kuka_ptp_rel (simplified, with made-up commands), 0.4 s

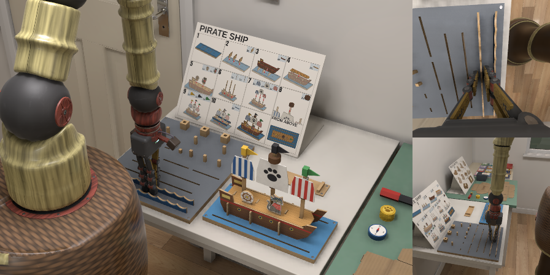R joints -21 35 45 98 -1 3 -80, 423 149 21, -1 0 -100, -98 -20 1, 15. Torso joints 413. Base. Camera -508 -922 1207, 59 55 -59, 67 -74 -2

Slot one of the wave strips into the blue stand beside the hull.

PTP_REL {A1 0.00, A2 -0.01, A3 0.01, A4 0.00, A5 -0.09, A6 0.00, A7 0.10}
GRIP(0.1)
